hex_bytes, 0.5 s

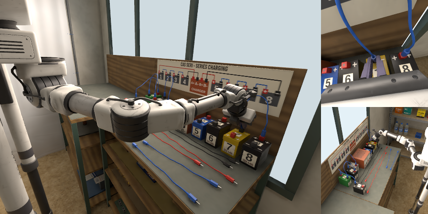R 378 285 603, 54 72 44, 63 1 -78, 12. Base. Camera 410, 1 33 94, 100 -4 0

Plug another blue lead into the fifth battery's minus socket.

8087FE7D87FB8147FCC65800800800
